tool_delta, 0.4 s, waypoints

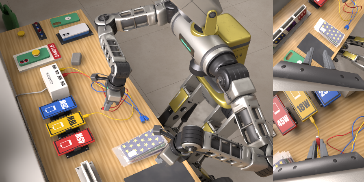R -155 1134 987, -33 94 -3, -11 -1 99, 11. L 56 1041 681, -37 88 29, 61 0 79, 32. Base. Camera 1965, -2 73 69, 100 3 0

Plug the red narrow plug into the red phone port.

R500422514512500469489 L500500500500500500499 B500500500
